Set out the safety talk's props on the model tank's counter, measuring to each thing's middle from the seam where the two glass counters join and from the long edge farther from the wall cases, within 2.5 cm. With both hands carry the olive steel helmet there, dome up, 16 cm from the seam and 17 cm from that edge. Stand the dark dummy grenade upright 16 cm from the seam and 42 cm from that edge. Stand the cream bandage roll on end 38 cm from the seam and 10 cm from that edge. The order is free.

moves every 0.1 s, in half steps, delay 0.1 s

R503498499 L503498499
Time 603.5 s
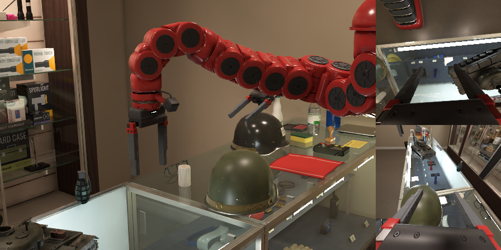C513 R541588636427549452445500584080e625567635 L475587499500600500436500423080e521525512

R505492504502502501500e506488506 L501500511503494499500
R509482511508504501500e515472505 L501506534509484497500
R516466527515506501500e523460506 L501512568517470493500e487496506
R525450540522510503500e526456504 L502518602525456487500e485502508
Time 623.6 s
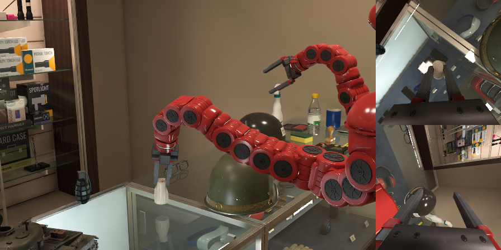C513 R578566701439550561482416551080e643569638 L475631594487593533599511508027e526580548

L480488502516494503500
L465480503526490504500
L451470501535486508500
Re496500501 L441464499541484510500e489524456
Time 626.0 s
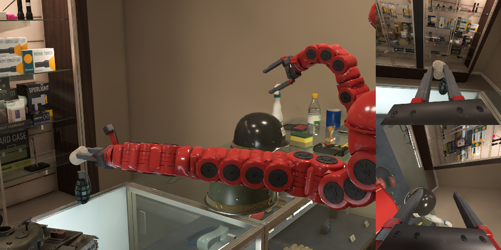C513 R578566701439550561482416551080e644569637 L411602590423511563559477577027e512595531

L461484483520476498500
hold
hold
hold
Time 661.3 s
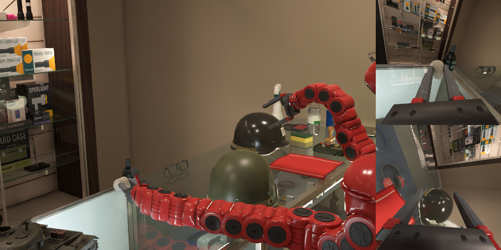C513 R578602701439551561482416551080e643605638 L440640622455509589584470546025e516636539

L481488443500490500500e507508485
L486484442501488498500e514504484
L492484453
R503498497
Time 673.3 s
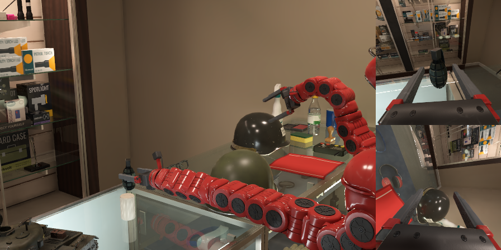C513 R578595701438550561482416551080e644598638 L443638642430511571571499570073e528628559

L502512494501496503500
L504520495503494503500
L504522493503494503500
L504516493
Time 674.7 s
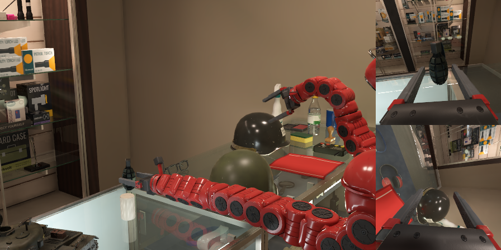C513 R578596701439551561482416551080e644599638 L442642642428508569569500572070e528632560

L504496493500500500460
L504498493500500500490
L504494493500500500490
L502488494500500500490
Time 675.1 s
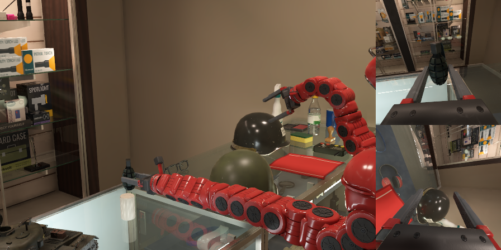C513 R578595701438550561482416551080e643599638 L443642642428508569569500572049e528631560

L504482495e494482498
L504476495
L504472495502500501500
hold
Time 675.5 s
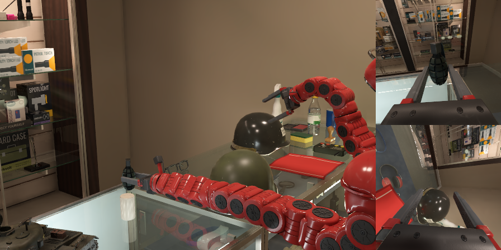C513 R577595701438551560481416551080e643599638 L442640642428509569569501572049e528628560

L506484494
hold
hold
hold
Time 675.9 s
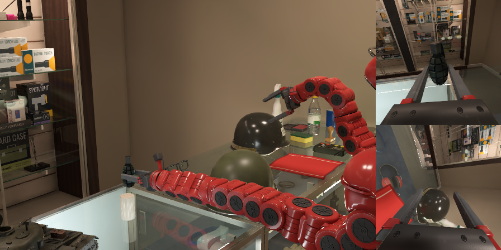C513 R578595701439550561482416551080e643599638 L442639642428509569569500572049e528627560

hold
hold
L506480494504502501500e506512500
L508466490504506501500
L511446480502510501500
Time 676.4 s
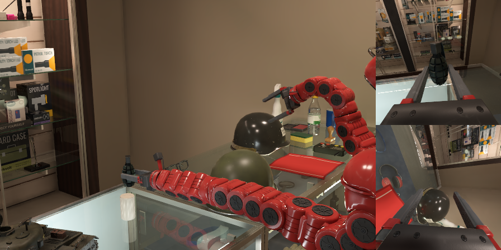C513 R578595701439551561482416551080e643599638 L442638642428509569569500572049e528628560

L517432468501516503500
R501496496 L522418454501518503500
L526420441501520503500
L529426432502522501500
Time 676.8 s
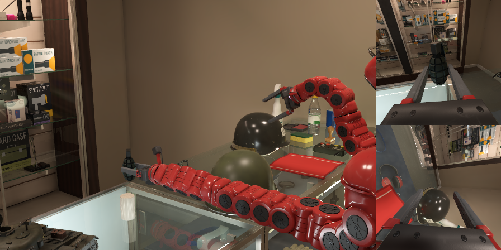C513 R578595701438551561482416551080e643599638 L444629638434508575575500566049e530629557

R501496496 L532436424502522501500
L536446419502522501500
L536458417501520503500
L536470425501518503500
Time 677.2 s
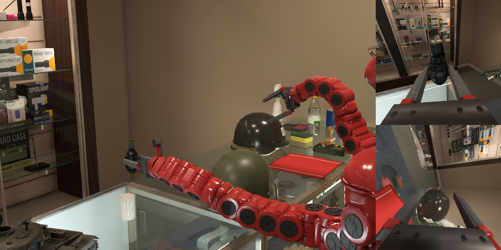C513 R578595701438551561482416551080e643599638 L448621629441508581581499559049e530631549

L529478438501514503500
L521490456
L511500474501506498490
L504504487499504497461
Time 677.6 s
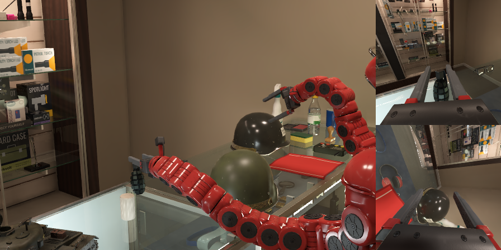C513 R578595700438550561482416551080e643599638 L454616619448507585585501552039e528635539

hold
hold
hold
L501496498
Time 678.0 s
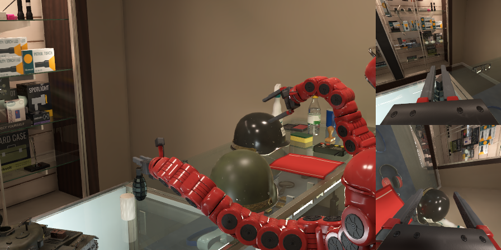C513 R578595701439551561482416551080e643599638 L454617618449508586586500551006e527636538

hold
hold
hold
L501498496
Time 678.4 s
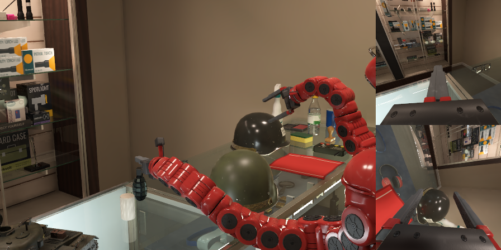C513 R578595701439550561482416551080e643599638 L454617618449508586586500551000e527636538

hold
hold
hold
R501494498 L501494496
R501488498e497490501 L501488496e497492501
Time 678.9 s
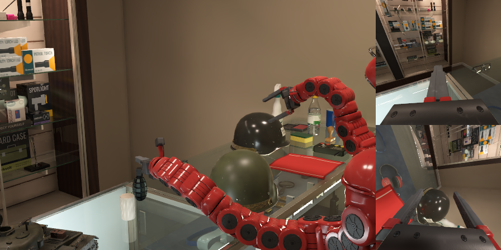C513 R578595701439550561482416551080e643599638 L454617618449508586586500551000e527636538

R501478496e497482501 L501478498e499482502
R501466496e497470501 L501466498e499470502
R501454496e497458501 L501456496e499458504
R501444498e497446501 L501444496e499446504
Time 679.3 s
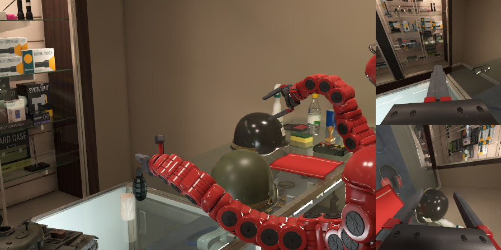C513 R578591701438550561482416551080e643595638 L454613618449508586586500551000e527632538

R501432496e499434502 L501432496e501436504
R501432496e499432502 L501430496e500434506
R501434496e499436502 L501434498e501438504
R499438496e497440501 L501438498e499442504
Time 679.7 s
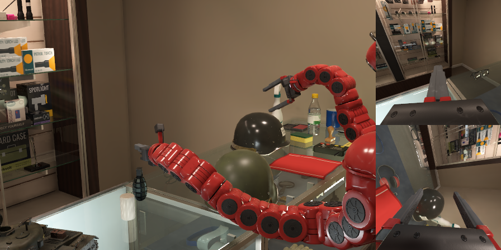C513 R578582701439551561482416551080e643585638 L454604618449508586586500551000e527623538

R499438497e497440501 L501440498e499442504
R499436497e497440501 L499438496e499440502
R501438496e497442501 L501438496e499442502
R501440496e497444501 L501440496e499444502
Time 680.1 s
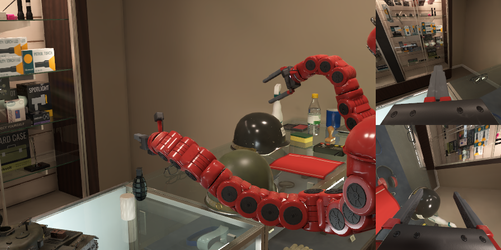C513 R578573701439551561482416551080e643577638 L454595618449508586586500551000e527614538

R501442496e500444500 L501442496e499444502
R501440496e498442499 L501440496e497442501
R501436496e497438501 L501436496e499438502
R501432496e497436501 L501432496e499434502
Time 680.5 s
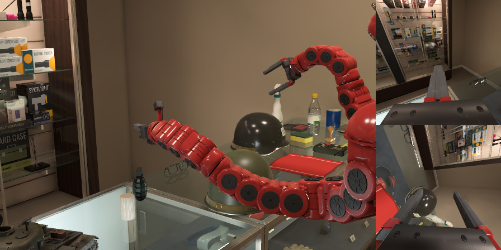C513 R578566701439551561482416551080e644570638 L454588618449508586586500551000e527608538

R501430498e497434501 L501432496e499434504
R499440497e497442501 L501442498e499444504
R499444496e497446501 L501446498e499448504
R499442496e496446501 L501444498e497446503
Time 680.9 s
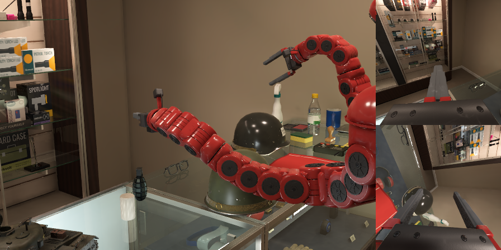C513 R578556701438551561482416551080e643561638 L454578618449508586586500551000e527598538

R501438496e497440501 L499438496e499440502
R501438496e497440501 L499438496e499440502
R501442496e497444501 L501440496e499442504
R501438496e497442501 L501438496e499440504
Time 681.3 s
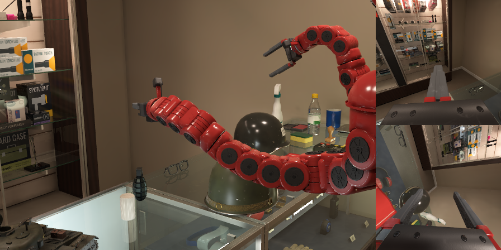C513 R578548701439551561482416551080e643552638 L454570618449508586586500551000e527590538

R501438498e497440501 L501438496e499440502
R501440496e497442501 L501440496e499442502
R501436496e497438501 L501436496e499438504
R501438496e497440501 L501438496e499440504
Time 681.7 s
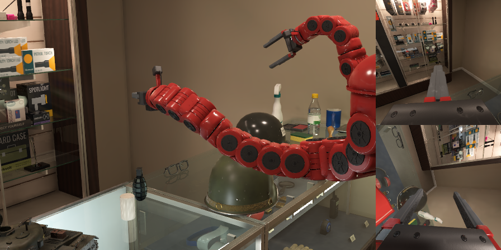C513 R578539701439551561482416551080e643544638 L454561618449508586586500551000e527581538

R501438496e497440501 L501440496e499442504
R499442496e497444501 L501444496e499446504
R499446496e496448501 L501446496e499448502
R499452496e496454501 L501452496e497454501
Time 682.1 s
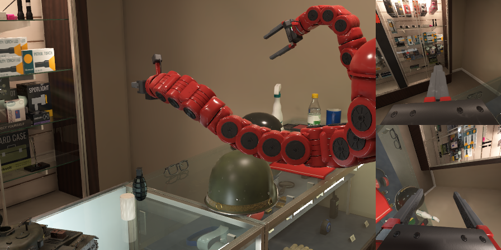C513 R578531701438551561482416551080e643535638 L454553618449508586586500551000e527573538

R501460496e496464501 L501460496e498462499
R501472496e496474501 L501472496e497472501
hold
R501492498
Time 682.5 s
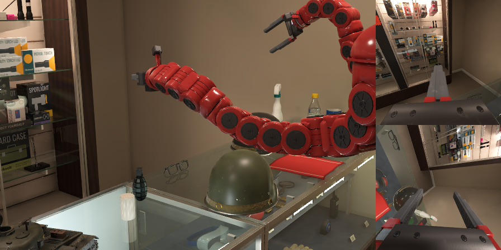C513 R578525700439550561482416551080e643529638 L454547618449508586586500551000e527566538

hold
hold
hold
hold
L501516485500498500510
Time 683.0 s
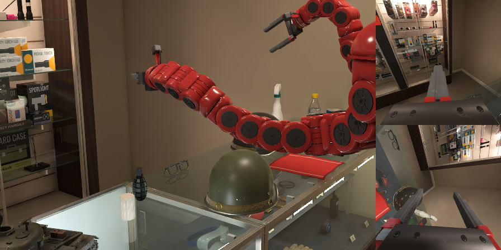C513 R578525701439550561482416551080e643529638 L454547618449508586586500551000e527566537

L501538473500498500513
L500570456497496501500
L502596444497496501521
L504618432498496499500
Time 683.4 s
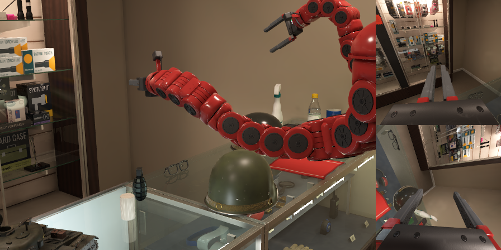C513 R578525701439551561482416551080e643529638 L454553614448508585585501552020e527570534

L504626425498494499509
L506632424498494499500
L505634422498494499509
L506636424498494499500
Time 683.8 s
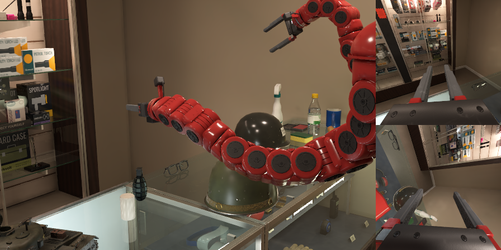C513 R578525701439551561482416551080e643529638 L455572604445510583583502555037e528585522

L505636422500494500509
L505636423500494500500
L505632423500492500509
L505636423498492499500
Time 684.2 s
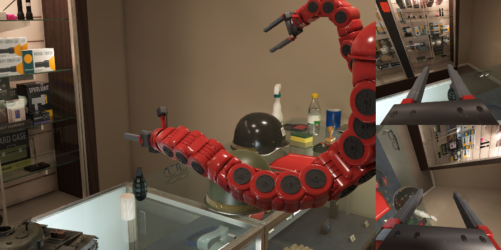C513 R578525701439551561482416551080e643528638 L455595592442511581581502558057e532603505

L505634423498490499509
L506636424499490497500
L507636429499490497510
L506632430499488496500
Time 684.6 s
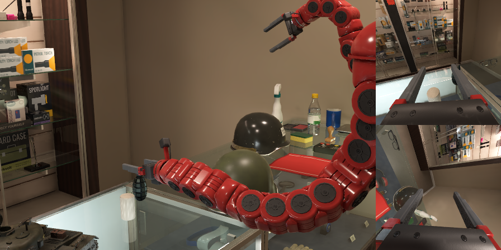C513 R578525701439551561482416551080e643528638 L456613582438512578578502562073e536613499

L506622439499488496500
L506602449499490496500
L506578462
L504548476499496497500
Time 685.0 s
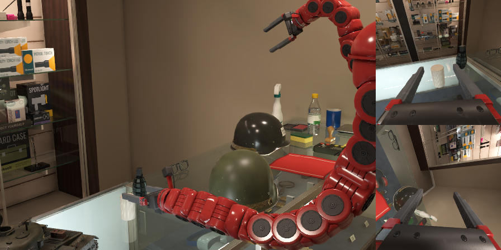C513 R578525701439550561482416551080e643528638 L457632573434513574575501566076e543625495

hold
hold
hold
hold
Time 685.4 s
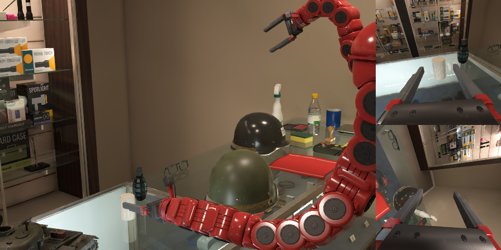C513 R578525701439550561482416551080e643528638 L457636571433514573574500567076e545629494

hold
hold
hold
L501496498
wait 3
L489506507504500501500
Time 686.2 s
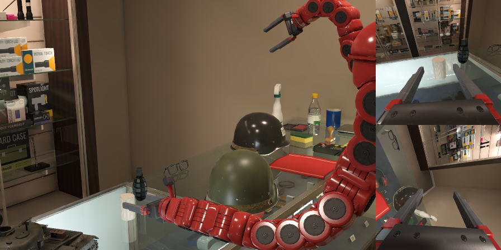C513 R578525701439550561482416551080e643529638 L457636571433514573574500567076e545629494

L477516520505500504500
L463528534507500504500
L459532545507500504497
L463522549505500504496
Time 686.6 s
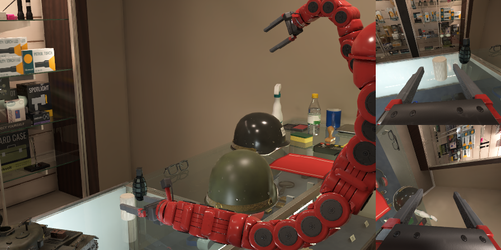C513 R578525700439550561482416551080e643529638 L454639573433512573574500568076e544631499

L469516542503500503500
L471508535
L476504528499500502497
hold
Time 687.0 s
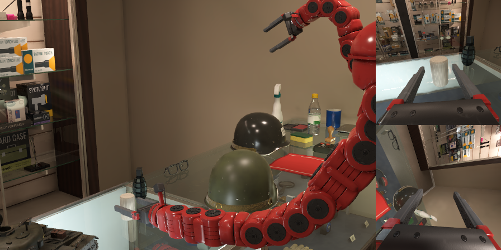C513 R578525701439550561482416551080e643529638 L448642580433508574574500567072e540630508

L490498509498500499497
hold
L502500501500500500497
L503498499500500500500
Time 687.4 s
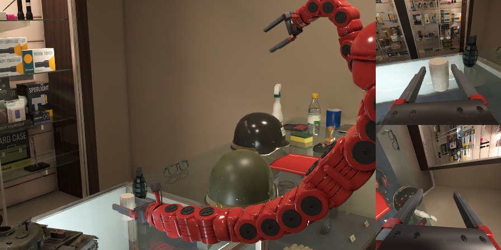C513 R578525701439550561482416551080e643529638 L446642582433509574574500567066e537628511

L503498497500500500497
L501498496
L501498496500500500497
hold
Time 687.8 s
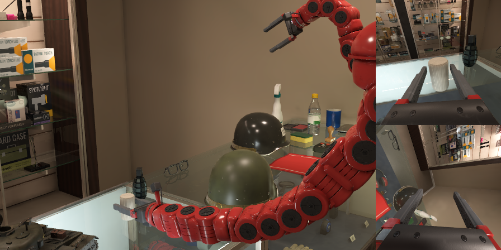C513 R578525701439550561482416551080e643529638 L446642582433509574574500567060e537628511

L501496498500500500497
hold
L501496498500500500497
hold
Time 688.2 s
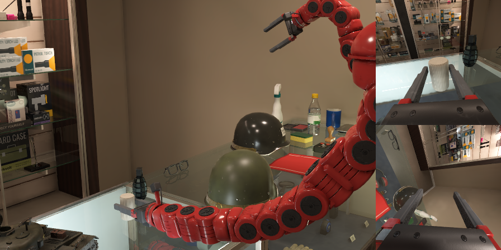C513 R578525701439550561482416551080e643529638 L446642582433509574574500567054e537628511

L503498497500500500497
hold
L503498497500500500497
hold
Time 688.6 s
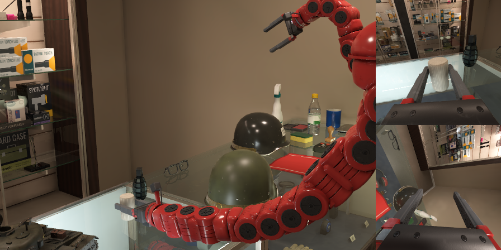C513 R578525701439550561482416551080e643529638 L446643582433509574574500567048e537628511

L501496498500500500497
hold
L501496498500500500497
hold
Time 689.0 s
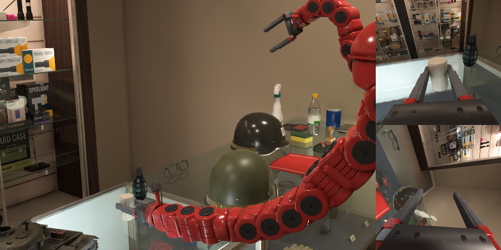C513 R578525701439550561482416551080e643529638 L446643582433509574574500567043e537628511

L503496497500500500497
hold
L503498497500500500497
hold
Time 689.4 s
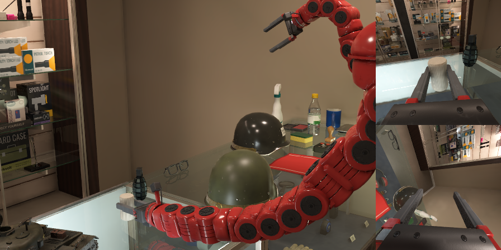C513 R578525701439550561482416551080e643529638 L446643582433509574574500567038e537628511

L501496498502500501497
hold
L501492498
L501476496501500498497
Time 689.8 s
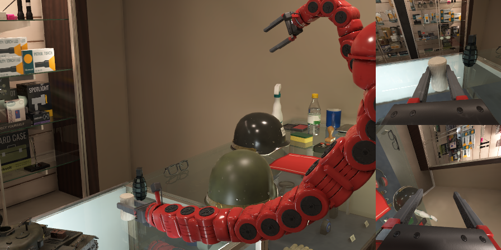C513 R578525701439550561482416551080e643529638 L446642583433508574574500567034e537628511

L501456496
L501440496
L501434498
L503450499
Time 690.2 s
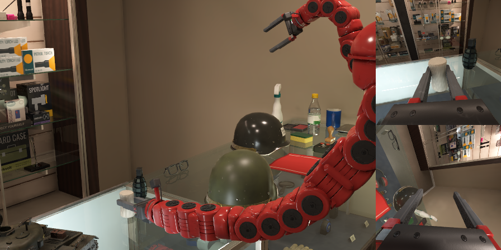C513 R578525701439550561482416551080e643529638 L446638582433509574574500567033e537627510

hold
hold
hold
hold
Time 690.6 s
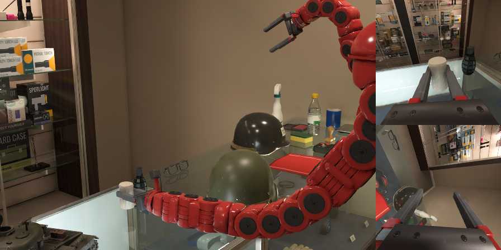C513 R578525701438550561482416551080e643529638 L446633582433509574574500567033e537626509

hold
L506486483493500508500
L511476468485500518500
L517468455471502535500
L521464450461502548500
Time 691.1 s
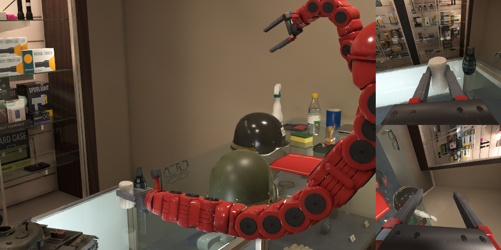C513 R578525701439551561482416551080e643529638 L447631580433509573574506567033e538626506

L523464444451504557500
L522470442446504562500
L523476438442504565500
L525488432442502567500e524512441
